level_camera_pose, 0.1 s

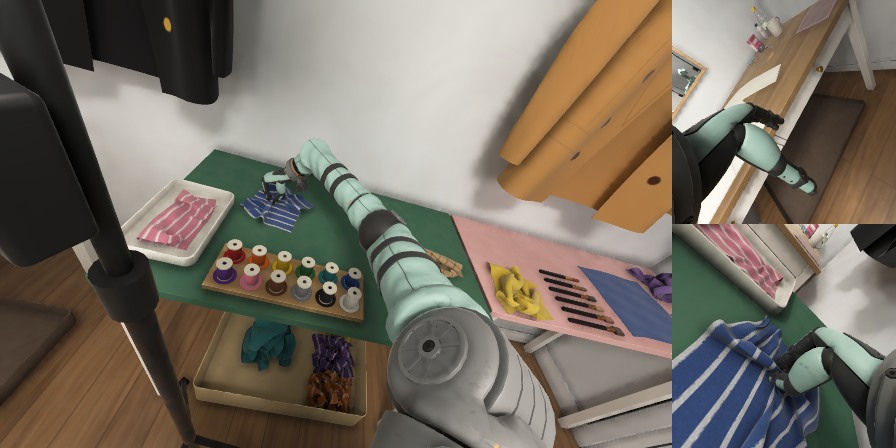R -67 485 629, -1 100 -1, -96 -1 26, 0, tips 14 27 103, 18 38 104, 5 36 104. L -540 330 32, 0 100 0, 89 0 -46, 81, tips 13 10 103, 18 -89 104, 3 -89 105. Base. Head -55 30. Camera 498, 17 63 76, 97 -26 0
R483621407499600499404499526000t500500500i500500500m500500500 L365583258500600500589500454081t500500500i500500500m500500500 B500500500 E500500

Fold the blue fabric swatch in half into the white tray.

R484621407497600500403497526011t499498500i500516501m499519502 L365582258
